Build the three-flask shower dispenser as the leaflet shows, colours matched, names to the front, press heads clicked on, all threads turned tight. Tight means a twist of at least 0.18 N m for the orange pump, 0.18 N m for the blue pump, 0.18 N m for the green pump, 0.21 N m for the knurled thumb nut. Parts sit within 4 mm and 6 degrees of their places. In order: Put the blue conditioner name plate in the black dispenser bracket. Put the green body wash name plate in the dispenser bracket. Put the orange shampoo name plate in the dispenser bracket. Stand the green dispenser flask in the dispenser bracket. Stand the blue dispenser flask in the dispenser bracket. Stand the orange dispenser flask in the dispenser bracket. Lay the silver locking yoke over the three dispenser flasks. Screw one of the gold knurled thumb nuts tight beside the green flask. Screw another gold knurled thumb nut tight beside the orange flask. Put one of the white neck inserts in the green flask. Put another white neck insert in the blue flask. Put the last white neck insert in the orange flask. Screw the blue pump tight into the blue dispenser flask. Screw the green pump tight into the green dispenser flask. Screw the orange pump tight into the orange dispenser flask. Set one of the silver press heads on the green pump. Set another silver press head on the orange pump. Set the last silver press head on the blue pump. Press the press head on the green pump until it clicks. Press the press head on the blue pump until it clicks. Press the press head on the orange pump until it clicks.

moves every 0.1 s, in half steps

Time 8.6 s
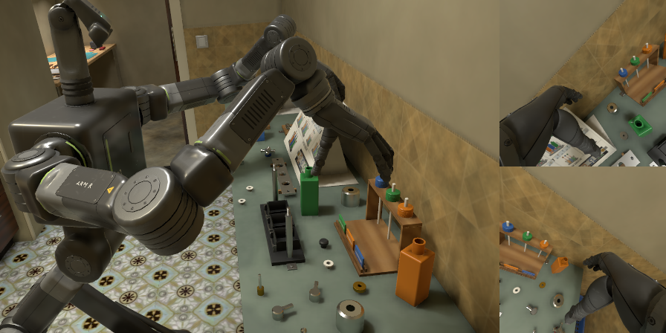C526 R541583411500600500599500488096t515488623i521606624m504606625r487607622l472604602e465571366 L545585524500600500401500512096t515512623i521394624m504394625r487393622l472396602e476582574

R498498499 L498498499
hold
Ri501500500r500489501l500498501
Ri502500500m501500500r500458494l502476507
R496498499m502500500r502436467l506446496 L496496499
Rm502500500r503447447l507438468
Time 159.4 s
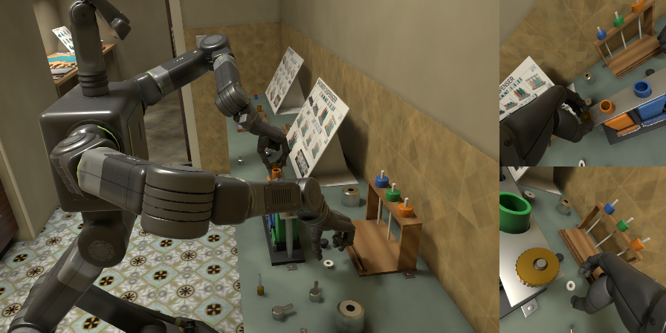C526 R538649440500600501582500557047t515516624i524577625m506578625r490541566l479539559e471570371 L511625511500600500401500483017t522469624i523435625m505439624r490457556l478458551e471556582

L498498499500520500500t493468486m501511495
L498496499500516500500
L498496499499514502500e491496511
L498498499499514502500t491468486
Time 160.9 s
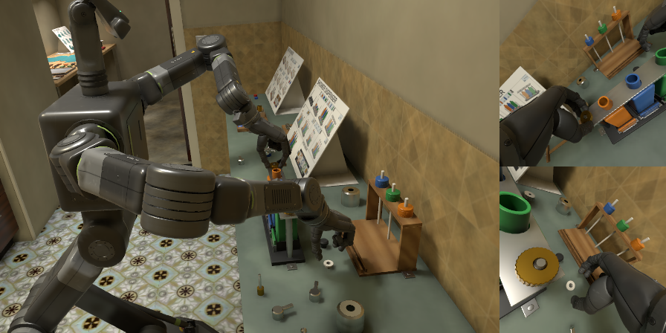C526 R538649440500600501582500557047t515516624i524577625m506578625r490541566l479539559e471570371 L511625511500600500400500501019t520471624i524434626m505438624r490457556l478458551e468557586

Lt500501500i499499500
Lt500501500i499498500m500498500
Lt499502500i500498500m500498500
Lt498506500i500495500m500494500r500501501l500501501
Lt496512500i500490500m501487501r500501504l500500503
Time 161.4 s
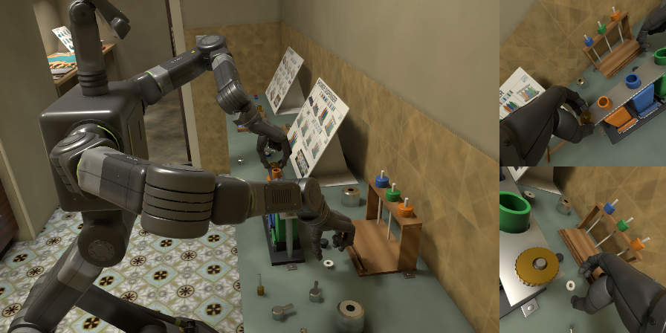C526 R538649440500600501582500557047t515516624i524577625m506578625r490541566l479539559e471570371 L511625511500600500400500502025t521473624i523432626m505435624r490457556l478458551e468557587

Lt496510500i500493500m501487501l501502505
L499498502t497506500m501493501r500501507l500501503
Lt498501500l501502505
Li501500500r500501505
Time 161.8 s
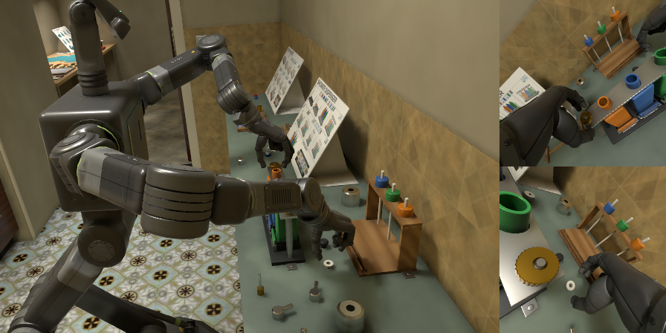C526 R538649440500600501582500557047t515516624i524577625m506578625r490541566l479539559e471570371 L511625511500600500400500502045t516483624i523424626m506423626r490459563l478460556e468557587

Lr500500502l501501503
Lt499500500r500500502
Lr500500501l500500501
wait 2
R496524507t500506500i500495500m500495500 L497490500
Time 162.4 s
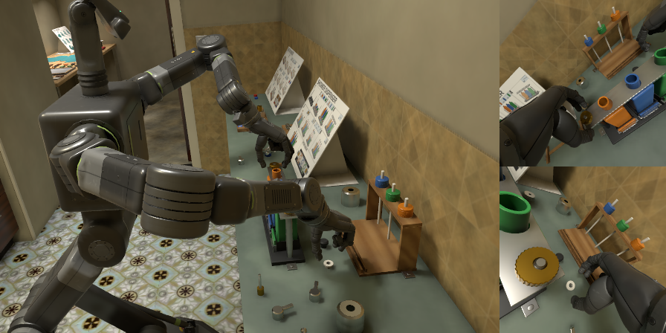C526 R538649440500600501582500557047t515516624i524577625m506578625r490541566l479539559e471570371 L511625511500600500400500502044t515483624i524424626m506424626r490460566l478461559e468557587

R496550512t500511500i500489500m500489500 L497480500
R495550509t500512500i500489500m500489500 L499472502
R497530503t500511500i500489500m500489500 L499468502
R497512500t500501500i499500500m500499500 L496468502
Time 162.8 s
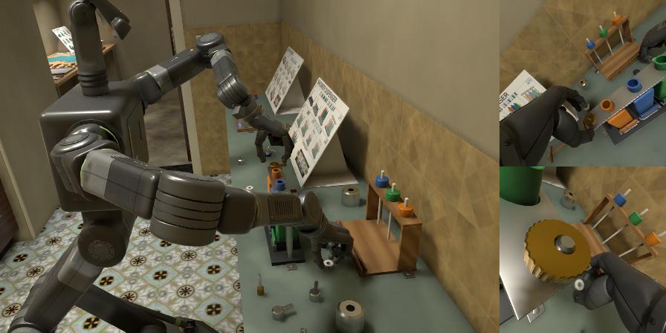C526 R538659441500600501582500557023t515528624i524566625m506566625r490541566l479539559e473575373 L511620511500600500400500502044t515483624i524424626m506424626r490460566l478461560e467554587

R497502500t500503499i499498500m500498500l500500499 L497470500
Rt499500500i500498500m500498500l500499500 L499476502
Rt500503500i500496500m500496500 L499482502
Ri500496500m500496500
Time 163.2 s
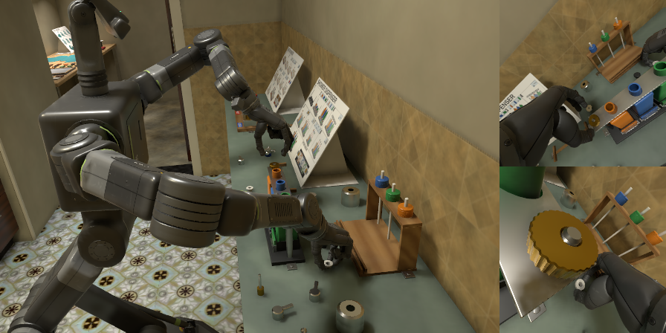C526 R538659441500600501582500557019t515529624i524563625m506564625r490540566l478539559e474575373 L511615511500600500400500502044t515483624i524424626m506424626r490460566l478461560e465552587

Rt500501500i500499500m501500500
Rt500506498i500498499m500498499l501501499
Rt501511497i499496498m500496498r500500497l501501498
Rt501514496i499494498m499494497l501501497
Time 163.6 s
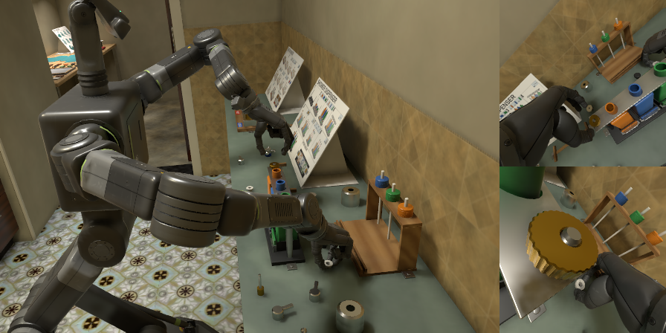C526 R538659441500600501582500557017t515531624i524562625m506563625r490540565l479539558e474575373 L511615511500600500400500502044t515483624i524424626m506424626r490460566l478461560e465552587

Rr500500497
Rm500494498r500500497l501500498
Ri499493498m500494498l500500498
R497494500r500500497l500500498 L497496503t500501500i500498500m500499500
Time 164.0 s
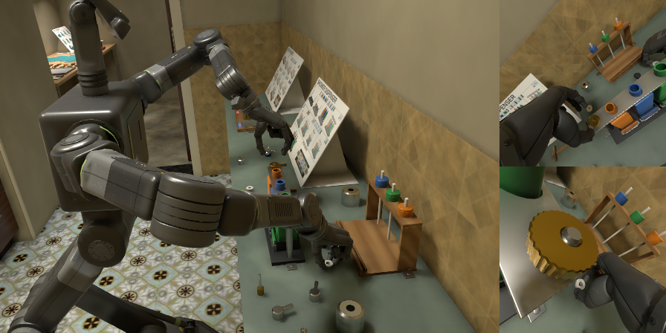C526 R538659441500600501582500557016t515531624i524562625m506563625r490540561l479540555e474575373 L511615511500600500400500502044t515483624i524424626m506424626r490460566l478461560e465552587

R499478502l500500498 L499490514500498500500e490492510
R499458502r500501497l500501498 L500484528e480490518
R499438502 L500480544500496500500t500501500
R497422500r500501498l500501498 L500476557500494500500
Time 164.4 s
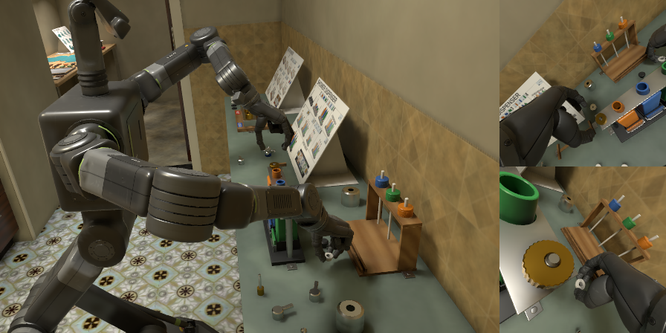C526 R538654441500600501582500557016t515531624i524562625m506562625r490541559l478540553e472571372 L511613515500600500400500501046t515484624i524422626m506423626r490460566l478461560e462551591

R495406503 L503468569500494500500
R490396510r500501498l500501498e482454493 L503464575500494500500
R479394519e484452497 L503464575501494498500
R467400528e484458497 L501468568501494498500
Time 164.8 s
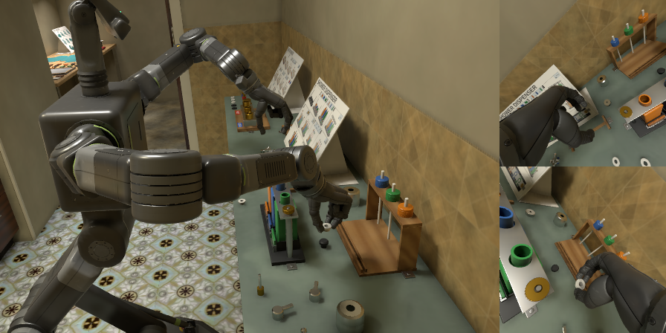C526 R536630443500600501582499557016t515531624i524562625m506562625r490542556l478542551e468562370 L512605532500600500400500495047t515484624i524422626m506423626r490460566l478461560e451552601

R454412540e489458504 L503472557500496500500
R443426551 L502478545500496500500
R436446556 L500484531
R435458558 L500490518
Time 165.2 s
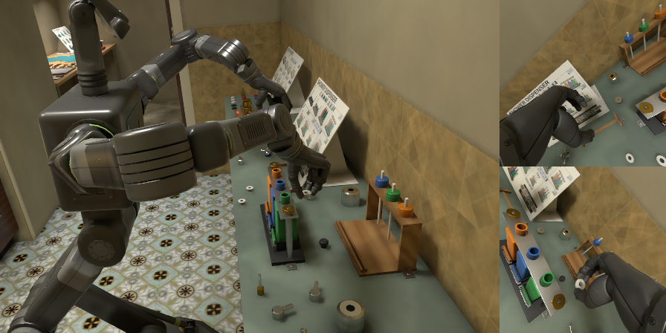C526 R524615453500600500582499557016t515531624i524562625m506562625r490542556l478542551e466554371 L513601542500600500400500493047t515484624i524422626m506423626r490460566l478461560e444553607

R443476551 L501494508
R454490540
R470502524
R484510513 L498498499
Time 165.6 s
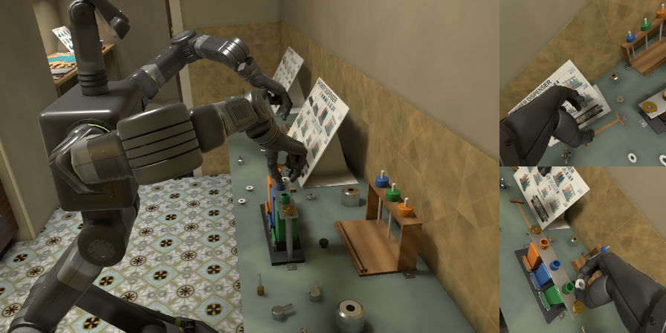C526 R515612462500600500582500557016t515531624i524562625m506562625r490542556l478542551e468550374 L513600543500600500400500493047t515484624i524422626m506423626r490460566l478461560e444553607

R492510504
hold
hold
hold
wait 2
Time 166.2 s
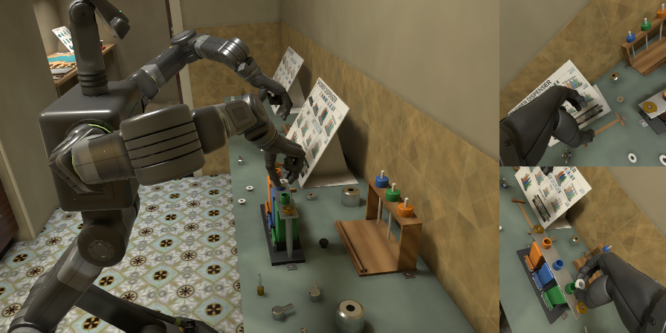C526 R514613463500600501582500557016t515531624i524562625m506562625r490542556l478542551e468551375 L513600543500600500400500493047t515484624i524422626m506423626r490460566l478461560e444553607

L497498497
R500498497
hold
hold
L498498499
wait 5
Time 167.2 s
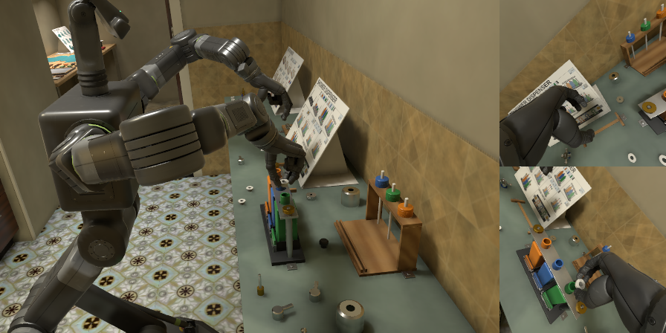C526 R514613462500600501582500557016t515531624i524562625m506562625r490542556l478542551e468551374 L513600543500600500400500493047t515484624i524422626m506423626r490460566l478461560e444553607

R499510502
R500522503499500502500
R499526502
R500524500e506504505
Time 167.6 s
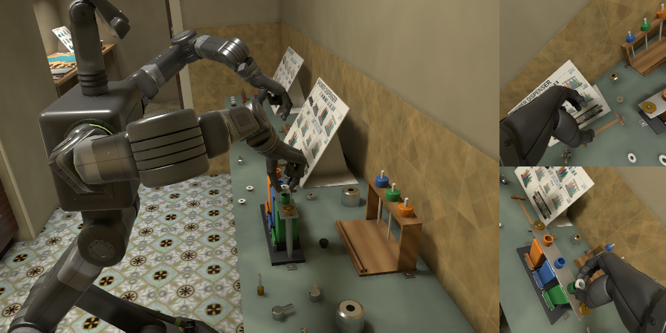C526 R514617463499600500582501557016t515531624i524562625m506562625r490542556l478542551e470552375 L513600543500600500400500493047t515484624i524422626m506423626r490460566l478461560e444553607

R498518499
R498510499
hold
R498500499
